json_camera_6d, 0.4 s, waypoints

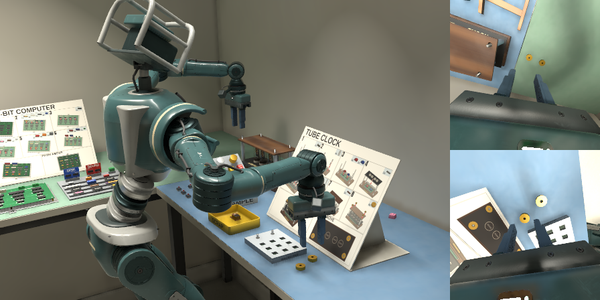R 223 232 1477, 6 96 29, -97 12 -22, 37. L 52 -100 2228, 4 96 29, -56 -22 80, 40. Base. Camera 1512, -5 -96 -28
{"right": {"position": [0.223, 0.232, 1.477], "rotation": [0.241, 0.265, -0.934, -0.969, 0.120, -0.216], "gripper": 0.037}, "left": {"position": [0.052, -0.100, 2.228], "rotation": [-0.829, 0.197, -0.523, -0.557, -0.217, 0.802], "gripper": 0.040}, "base": [0.000, 0.000, 0.000]}

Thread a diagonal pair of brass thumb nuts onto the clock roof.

{"right": {"position": [0.223, 0.232, 1.477], "rotation": [0.241, 0.264, -0.934, -0.969, 0.120, -0.216], "gripper": 0.037}, "left": {"position": [0.048, 0.003, 2.275], "rotation": [-0.725, 0.226, -0.651, -0.687, -0.178, 0.704], "gripper": 0.040}, "base": [0.000, 0.000, 0.000]}
